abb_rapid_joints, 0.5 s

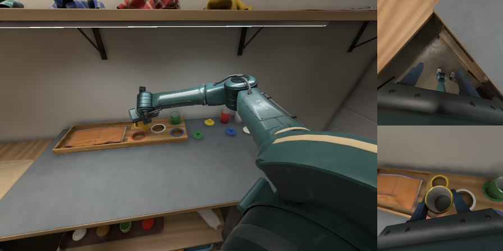R joints 91 44 -102 85 -131 56 70, 665 -283 104, 68 -15 -71, -20 -98 1, 53. L joints 78 59 -70 120 -97 97 59, 417 239 139, 14 0 -99, 0 -100 0, 80. Torso joints 399. Base. Head -42 36. Camera 95 -59 483, 60 -54 -59, -67 -74 0
T_ROB_R: MoveAbsJ [90.7,43.6,-102.3,84.8,-130.9,56.5,69.7], vmax, fine, tool0;
T_ROB_R: g_MoveTo 52.6;
T_ROB_L: MoveAbsJ [78.5,58.8,-70.4,120.1,-97.4,97.3,59.3], vmax, fine, tool0;
T_ROB_L: g_MoveTo 79.5;
Set_torso [399.3];
Set_base [0.0,0.0,0.0];
Set_head [-41.9,35.9];

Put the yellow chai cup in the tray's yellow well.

T_ROB_R: MoveAbsJ [87.8,32.1,-99.8,59.7,-122.8,48.9,55.9], vmax, fine, tool0;
T_ROB_R: g_MoveTo 47.6;
Set_base [0.1,0.2,0.0];
